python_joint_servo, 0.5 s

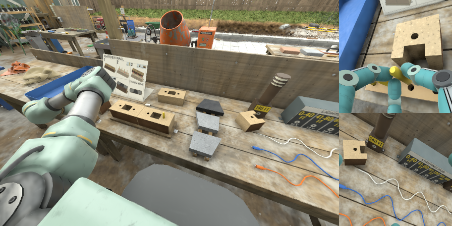R joints 114 80 -80 119 -131 92 -77, 505 -419 1186, 79 0 -62, 0 -100 0, 142, tips 0 -82 147, 71 41 147, -71 41 147. L joints 92 26 110 102 116 105 124, 395 721 927, 74 40 -54, 48 -88 0, 10, tips 0 17 147, 10 -7 141, -9 -6 142. Torso joints 331. Base. Head 21 44. Camera 101 29 1368, 66 25 -70, 35 -94 0
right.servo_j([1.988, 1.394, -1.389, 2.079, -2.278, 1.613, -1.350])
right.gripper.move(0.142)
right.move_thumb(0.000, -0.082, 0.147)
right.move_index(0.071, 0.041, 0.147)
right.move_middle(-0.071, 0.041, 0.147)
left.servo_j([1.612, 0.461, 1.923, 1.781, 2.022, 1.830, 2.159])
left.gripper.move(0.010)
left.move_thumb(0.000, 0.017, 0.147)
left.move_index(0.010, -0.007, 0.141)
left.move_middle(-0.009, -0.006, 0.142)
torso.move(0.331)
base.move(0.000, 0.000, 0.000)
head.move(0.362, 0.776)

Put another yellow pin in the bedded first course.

right.servo_j([1.997, 1.394, -1.399, 2.080, -2.276, 1.611, -1.349])
left.servo_j([1.741, 0.320, 1.861, 1.948, 1.612, 2.086, 1.804])
left.gripper.move(0.000)
left.move_thumb(0.000, 0.011, 0.145)
left.move_index(0.009, -0.004, 0.140)
left.move_middle(-0.008, -0.003, 0.141)
